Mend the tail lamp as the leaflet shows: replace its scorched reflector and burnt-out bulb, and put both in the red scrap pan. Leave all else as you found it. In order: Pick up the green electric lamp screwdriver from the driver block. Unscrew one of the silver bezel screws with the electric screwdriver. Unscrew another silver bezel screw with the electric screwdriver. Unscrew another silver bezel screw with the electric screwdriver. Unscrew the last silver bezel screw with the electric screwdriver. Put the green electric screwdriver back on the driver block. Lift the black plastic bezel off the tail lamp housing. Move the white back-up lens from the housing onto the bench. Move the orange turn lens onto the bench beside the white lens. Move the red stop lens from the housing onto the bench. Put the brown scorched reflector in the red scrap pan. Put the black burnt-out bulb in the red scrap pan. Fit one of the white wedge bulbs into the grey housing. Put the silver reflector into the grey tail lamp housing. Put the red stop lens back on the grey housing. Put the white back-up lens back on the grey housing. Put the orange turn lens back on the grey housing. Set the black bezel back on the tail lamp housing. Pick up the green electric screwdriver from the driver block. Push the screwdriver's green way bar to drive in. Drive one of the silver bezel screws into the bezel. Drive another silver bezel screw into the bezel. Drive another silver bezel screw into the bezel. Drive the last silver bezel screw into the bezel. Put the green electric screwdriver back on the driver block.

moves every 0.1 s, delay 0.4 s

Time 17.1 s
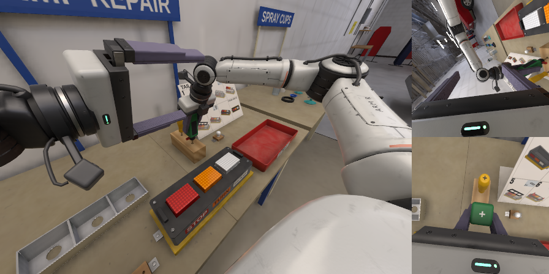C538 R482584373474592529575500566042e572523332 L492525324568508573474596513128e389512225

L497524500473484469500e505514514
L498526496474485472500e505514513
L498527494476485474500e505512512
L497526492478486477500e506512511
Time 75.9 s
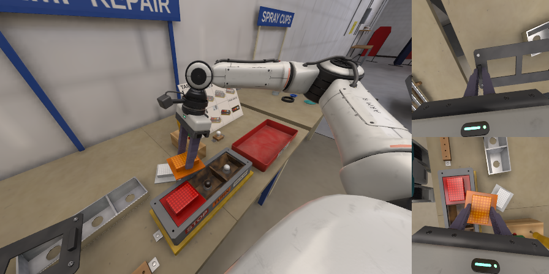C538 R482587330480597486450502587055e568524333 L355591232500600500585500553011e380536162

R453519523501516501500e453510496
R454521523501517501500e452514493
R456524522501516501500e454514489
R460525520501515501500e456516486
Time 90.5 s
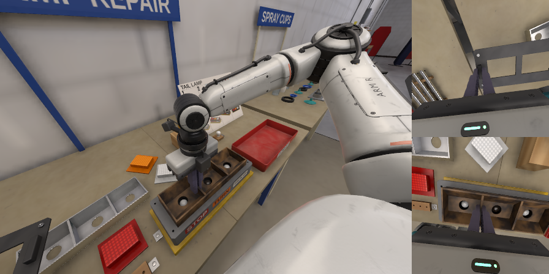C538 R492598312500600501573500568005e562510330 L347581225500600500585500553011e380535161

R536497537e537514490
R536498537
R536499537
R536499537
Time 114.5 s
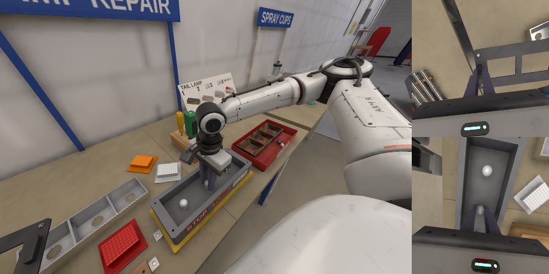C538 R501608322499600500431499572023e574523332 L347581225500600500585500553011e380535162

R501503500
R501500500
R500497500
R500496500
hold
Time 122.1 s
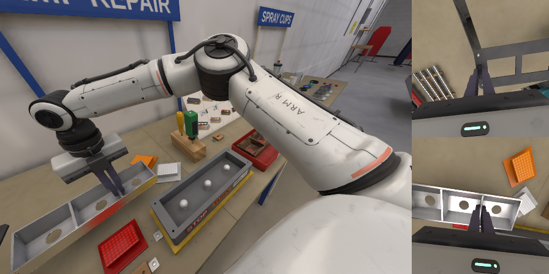C538 R436596309501600500568499573005e508513317 L340571219500600500585500553011e380533162

R549497513499501498500e545496510
R549499513499501498500e545498508
R549500514499501498500e546501506
R549501514499501498500e546503504
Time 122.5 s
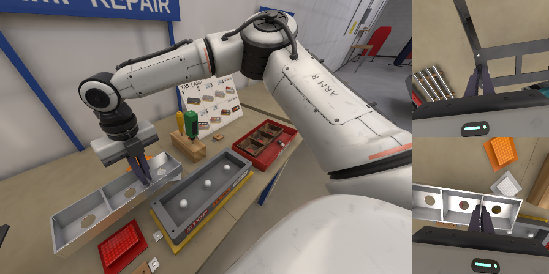C538 R457591315503600499570499572005e528506324 L340572218500600500585500553011e380533162

R549503514499502498500e546506502
R548503514e546508499
R547504513499501498500e545510497
R544504512e541511495
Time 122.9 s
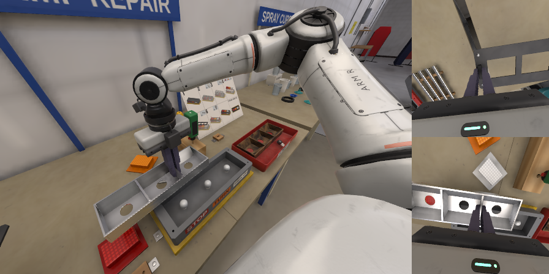C538 R478590321505600498571498571005e548505328 L340571218500600500585500553011e380533162

R536504509499501499500
R527504507
R515502504
R504500501500500499500
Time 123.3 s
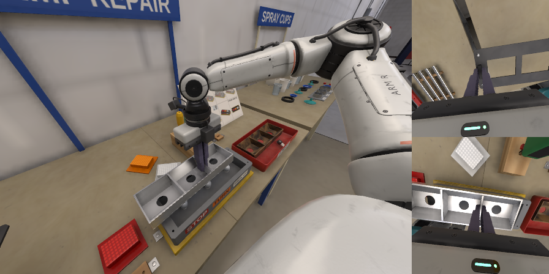C538 R499591327506600496572498569005e569509328 L340571218500600500585500553011e380533162

hold
R499500500
hold
hold
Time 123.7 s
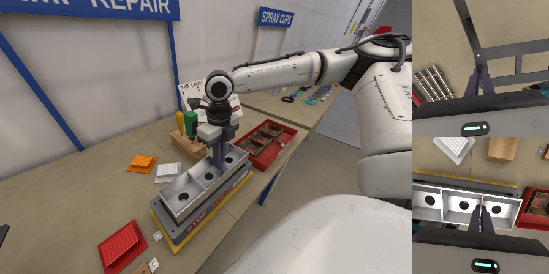C538 R512593330507600495573498569005e581514325 L340572218500600500585500553011e380533162

hold
hold
R500505500
R500510500
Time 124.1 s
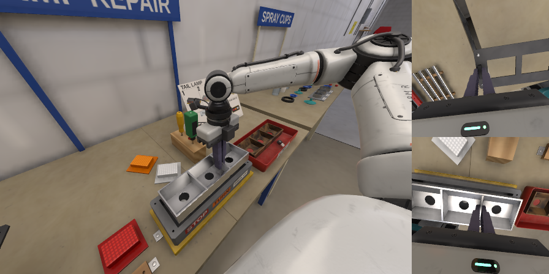C538 R512593330508600495573497569005e580513326 L340572218500600500585500553011e380533162

R500510499
R499507500
R496503500
R494501500501500501500
R496502500502500503500
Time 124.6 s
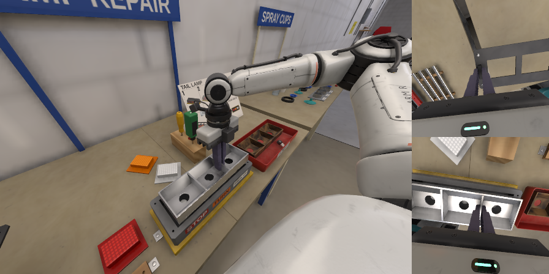C538 R511595330508600495573497569005e580514326 L340572218500600500585500553011e380533162

R499504500503500505500
R500505500502501506500e514513498
R500506500501501505500e512515499
R501509500e507512500
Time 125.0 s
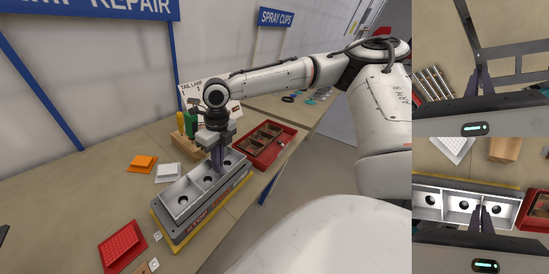C538 R510598330508600496573497568005e578515327 L340572218500600500585500553011e380533162

R501511500e502511502
R502511500e500508502
hold
R501509501
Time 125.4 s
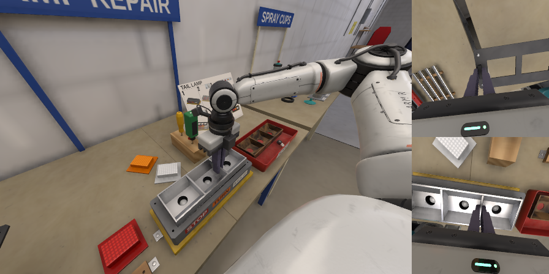C538 R510599330501600502573498568005e583518326 L340572219500600500585500553011e380533162

hold
R501507501
R501499501 L500499502
R501491501
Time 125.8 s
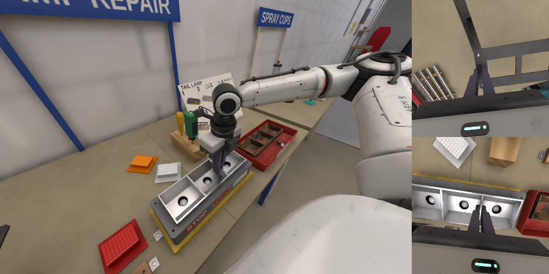C538 R510600330499600503573498568006e585520326 L340572219500600500585500553011e380533163

R500490501
hold
hold
hold
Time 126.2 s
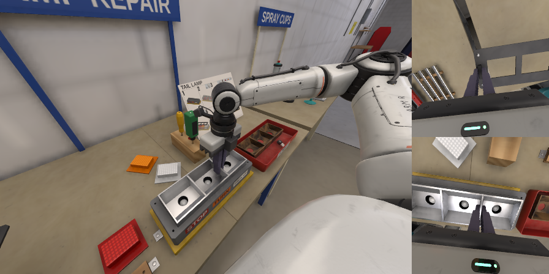C538 R511599330500600501573499568005e585520326 L340571218500600500585500553011e380533162

R500492500
R500486499
R501489500499500498500
R502496500497500495500
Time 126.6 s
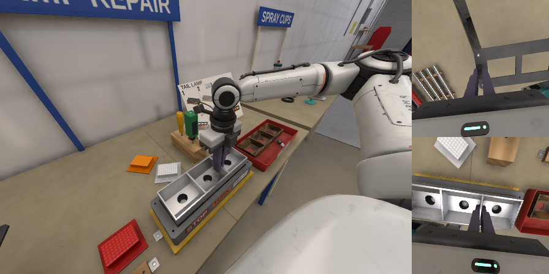C538 R511597330500600500573500568005e585520326 L340571218500600500585500553011e380533162

R502500500497499495500
R502501500497499496500
R502500500
hold
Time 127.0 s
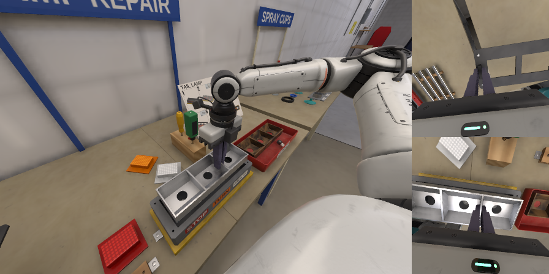C538 R511593330502600499573499568005e585518326 L340571218500600500585500553011e380533162

hold
hold
hold
hold
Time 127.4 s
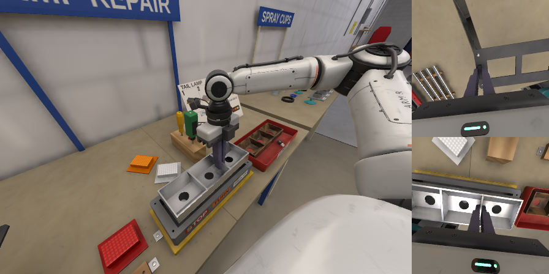C538 R512593330507600496573498569005e581517327 L340571218500600500585500553011e380533162

R500506499498501498500
R500511499496501496500
R500511500
R499507500
R497504500
R495502500
R496502500501500503500e502497498
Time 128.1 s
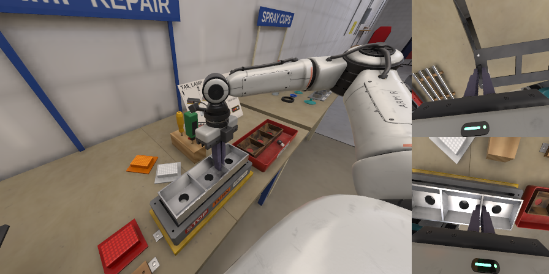C538 R511596330510599493573497568005e579518328 L340571218500600500585500553011e380533162

R498503500503500506500e511501496
R500504500503501506500
R500505500502501504500
R501506500
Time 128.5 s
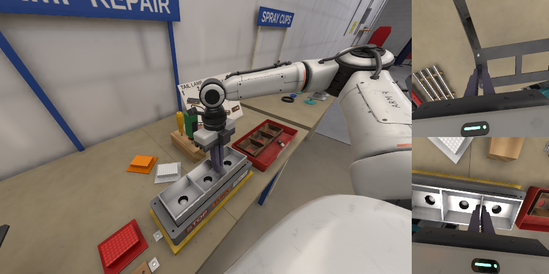C538 R511598330511599492573497568005e577518329 L340571218500600500585500553011e380533162

R502507500500500501500
R501505500
hold
hold
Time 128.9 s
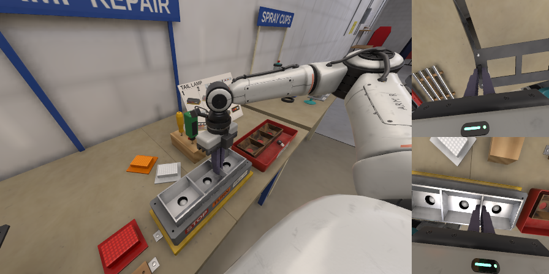C538 R510600330504600496573500568005e581519327 L340571218500600500585500553011e380533162

hold
R501507500
R501514500
R500516499
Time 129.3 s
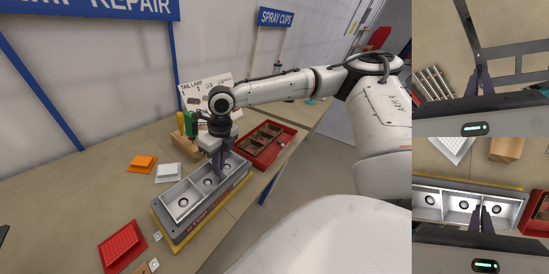C538 R511602330503600496573500568005e582521327 L340572218500600500585500553011e380533162

R500513500
R500508500
hold
hold
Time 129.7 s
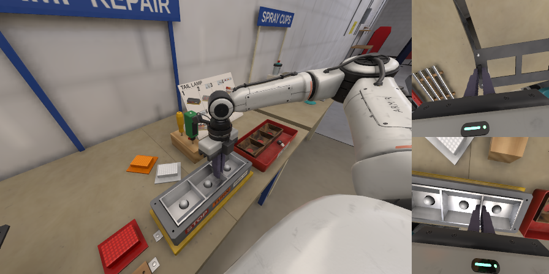C538 R511606330503600496573500568005e582522328 L340572218500600500585500553011e380533162

R500501500500500500531
hold
hold
hold
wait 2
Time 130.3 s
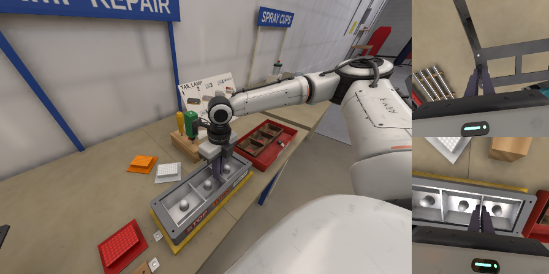C538 R511609330504600496573500568005e581523329 L340572218500600500585500553011e380533162

hold
hold
R500491500
R499481500
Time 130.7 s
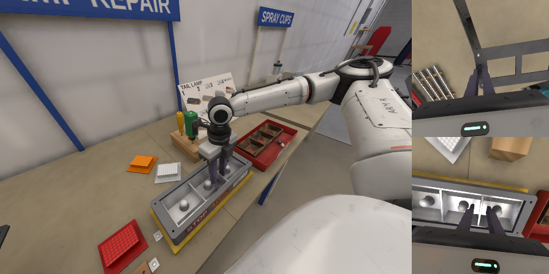C538 R511609330504600496573500568036e581523329 L340572218500600500585500553011e380533162

R499476501
R498476500500499500500e499487496
R490480494500494500500e490485499
R481485487500488500536e480489504
R475490482500484500500e474490506
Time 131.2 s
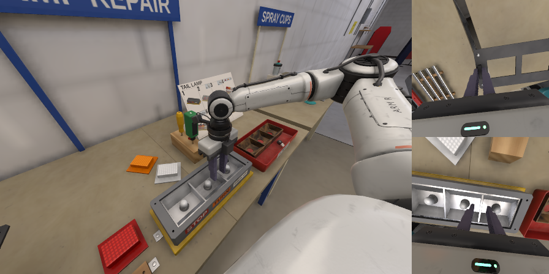C538 R510604330503600496573500568036e582522328 L340572218500600500585500553011e380533162

R472494480500482500500e470489506
R471495479500482501500
R470496479500482501500
R471497478500482501500
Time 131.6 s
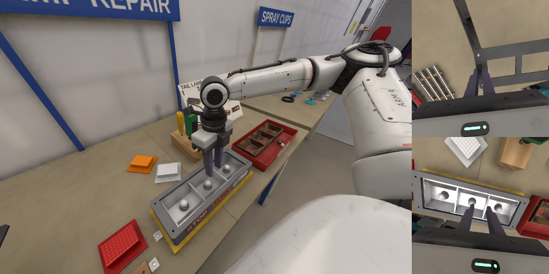C538 R505595326504600497564500577036e578517328 L340571218500600500585500553011e380533162

R471497478500482501500
R470498479500482501500e467493499
R470499479500482501500
R470499479500482501500
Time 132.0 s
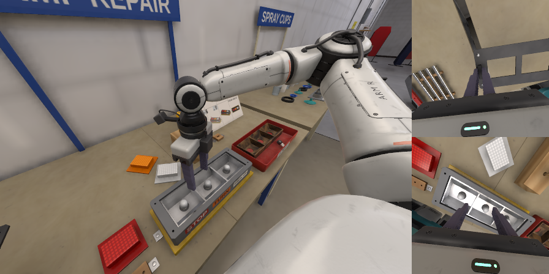C538 R492594317504600499540500592072e564513330 L340571218500600500585500553011e380533162

R471500478500482501500
R471501479500482501500
R471502479500482501500e467500493
R471503479500482501500e468501492
